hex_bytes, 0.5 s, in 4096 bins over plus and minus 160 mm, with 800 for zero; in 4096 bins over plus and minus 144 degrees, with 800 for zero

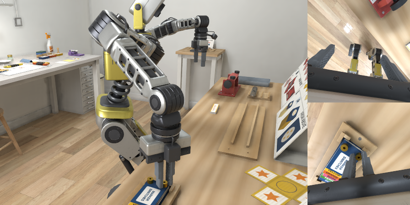R 29 395 558, 0 100 0, 91 0 42, 15. L 246 267 1439, 0 100 0, 16 0 -99, 110. Base. Camera 435, 0 33 94, 100 -1 0

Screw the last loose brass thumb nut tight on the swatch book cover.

8008008007FE7FFB63EFA800800800800800800000800800800
